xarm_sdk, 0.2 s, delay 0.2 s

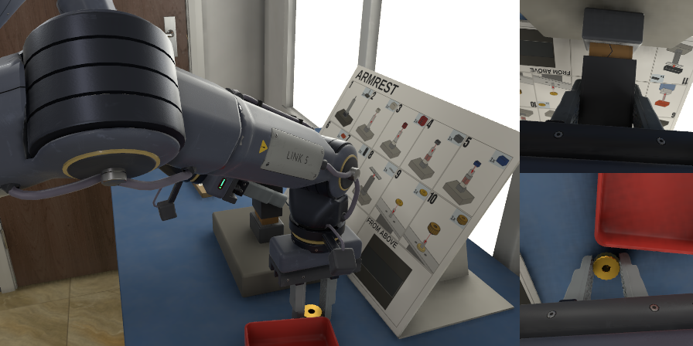R 595 -166 12, 0 0 -100, -100 0 0, 29. L 593 5 118, 87 0 -50, 0 100 0, 49. Base. Camera 368 -645 467, 27 87 -42, 95 -30 0
right.set_servo_cartesian([594.8, -165.6, 12.2, 179.9, -0.2, -89.8])
right.set_gripper_position(223)
left.set_servo_cartesian([593.5, 5.3, 117.7, -179.8, 60.2, -179.7])
left.set_gripper_position(375)
base.move(0.0, 0.0, 0.0)

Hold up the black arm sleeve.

right.set_servo_cartesian([594.7, -164.7, 13.1, 180.0, -0.3, -89.7])
right.set_gripper_position(354)
left.set_servo_cartesian([593.3, 5.7, 209.0, -179.8, 60.2, -179.7])
left.set_gripper_position(299)
base.move(0.0, 0.1, 0.0)
